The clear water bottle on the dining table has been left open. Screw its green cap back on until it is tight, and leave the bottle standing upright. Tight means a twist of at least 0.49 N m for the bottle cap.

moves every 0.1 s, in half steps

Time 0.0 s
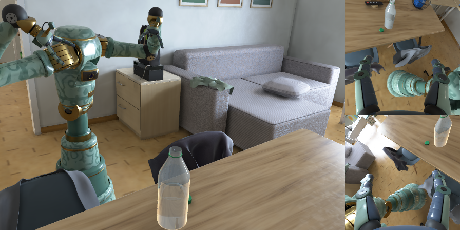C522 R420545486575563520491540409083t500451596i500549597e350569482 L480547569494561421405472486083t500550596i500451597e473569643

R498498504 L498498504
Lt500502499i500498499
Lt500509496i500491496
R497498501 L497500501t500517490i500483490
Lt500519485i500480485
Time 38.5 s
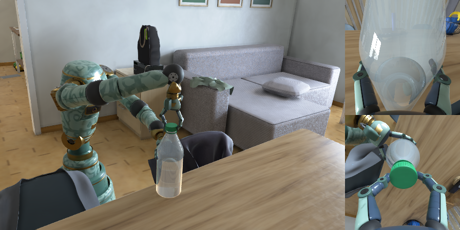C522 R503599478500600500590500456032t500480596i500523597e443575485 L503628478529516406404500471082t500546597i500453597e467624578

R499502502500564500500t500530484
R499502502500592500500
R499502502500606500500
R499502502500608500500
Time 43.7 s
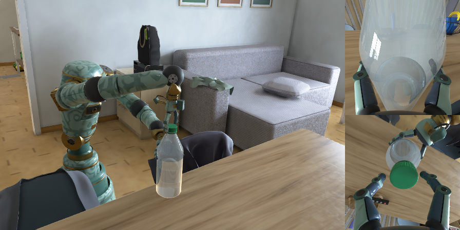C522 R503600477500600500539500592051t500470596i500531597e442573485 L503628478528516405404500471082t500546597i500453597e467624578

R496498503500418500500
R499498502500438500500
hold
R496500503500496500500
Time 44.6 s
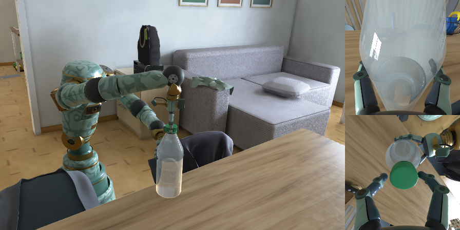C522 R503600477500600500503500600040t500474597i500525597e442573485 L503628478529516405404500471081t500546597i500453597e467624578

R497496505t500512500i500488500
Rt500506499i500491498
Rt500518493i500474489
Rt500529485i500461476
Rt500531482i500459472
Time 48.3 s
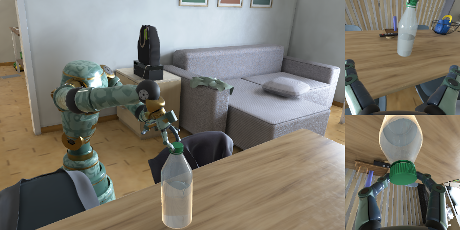C522 R507599441547586482536500593032t500479596i500522597e430578474 L495619504529516406404500471083t500569583i500432584e469638601

R497504494
R497500501
R495498504
hold
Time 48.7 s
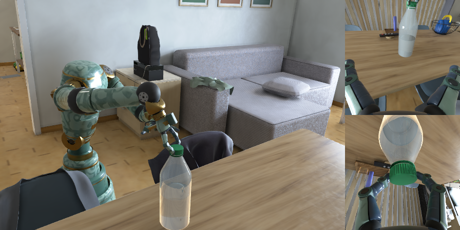C522 R507600440547587482536500593032t500479596i500522597e431579475 L495619504529516406404500471083t500569583i500432584e468638601

hold
hold
hold
hold
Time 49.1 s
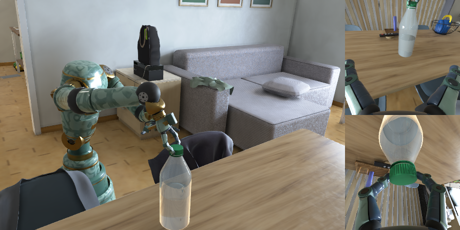C522 R507600440547587482536500593032t500479596i500522597e431579475 L495619504529516406404500471083t500569583i500432584e468638601

L500498500
hold
hold
hold
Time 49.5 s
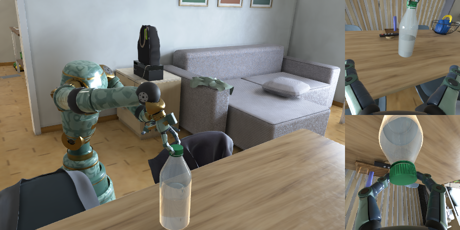C522 R507600440547587482536500593032t500479596i500522597e431579475 L495619504529516406404500471083t500569583i500432584e469638601

R498502504t500517494i500474490
Rt500499500i500499500
Rt500498500i500502500
Rt500497500i500504500
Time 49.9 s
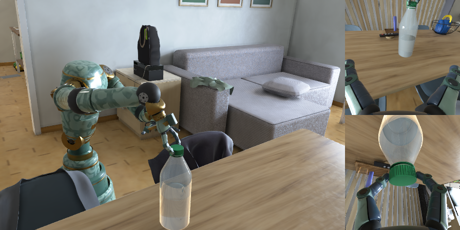C522 R507601440547587482536500593037t500476596i500524597e431579475 L495619504529516406404500471083t500569583i500432584e469638601

Rt500491500i500510500
Rt500487500i500512500
Rt500489500i500509500
Rt500495500
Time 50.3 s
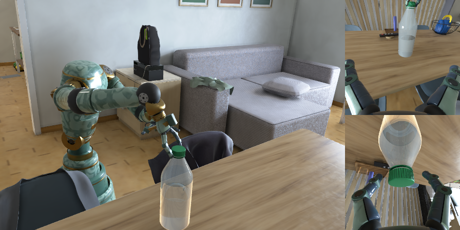C522 R507601440547587482536500593060t500464596i500535597e431579475 L495619504529516406404500471083t500569583i500432584e469638601

hold
Rt500501500
R495488506
R494472508
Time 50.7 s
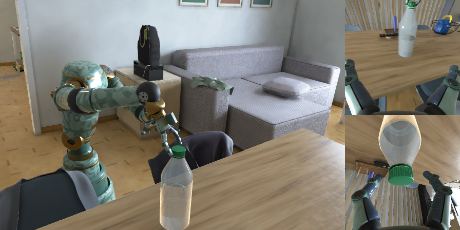C522 R506599440547587482536500593060t500464596i500535597e431579475 L495619504529516406404500471083t500569583i500432584e469638601

R486454513
R475440523
R461438532
R453444539
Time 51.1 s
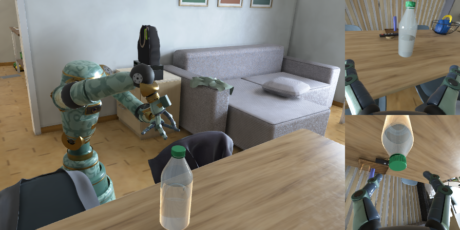C522 R501587445547586482536500593060t500464596i500535597e427574474 L495619504529516406404500471083t500569583i500432584e469638601

R456456538
R469470529
R482482518
R491492509
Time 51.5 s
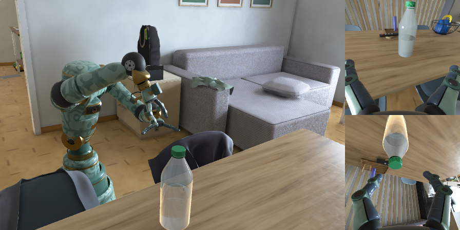C522 R495582449547587482536500593060t500464596i500535597e420573472 L495619504529516406404500471083t500569583i500432584e469638601

hold
hold
hold
hold
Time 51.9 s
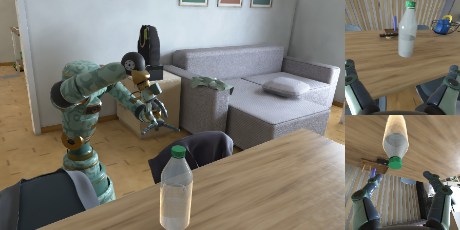C522 R495582449547587482536500593060t500464596i500535597e420573472 L495619504529516406404500471083t500569583i500432584e469638601

hold
hold
hold
hold
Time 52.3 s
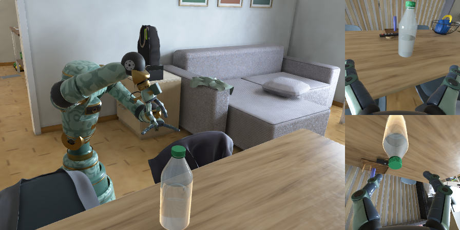C522 R495582449547587482536500593060t500464596i500535597e420573472 L495619504529516406404500471083t500569583i500432584e469638601

done
